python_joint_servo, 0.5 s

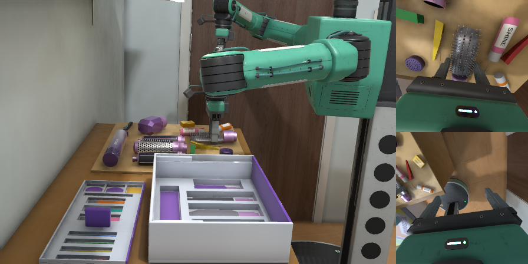R joints 97 58 -77 123 -77 103 -112, 458 -253 242, 0 0 -100, 0 -100 0, 110. L joints 85 37 -99 123 80 -82 99, 444 112 34, 0 0 -100, 21 -98 0, 57. Torso joints 567. Base. Camera 338 1508 448, 11 -95 -28, -99 -12 5
right.servo_j([1.697, 1.005, -1.348, 2.150, -1.337, 1.804, -1.963])
right.gripper.move(0.110)
left.servo_j([1.486, 0.653, -1.722, 2.145, 1.403, -1.436, 1.720])
left.gripper.move(0.057)
torso.move(0.567)
base.move(0.000, 0.000, 0.000)

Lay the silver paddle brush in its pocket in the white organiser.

right.servo_j([1.700, 1.003, -1.346, 2.150, -1.334, 1.806, -1.960])
left.servo_j([1.570, 0.722, -1.689, 2.200, 1.495, -1.468, 1.694])
left.gripper.move(0.047)
torso.move(0.566)
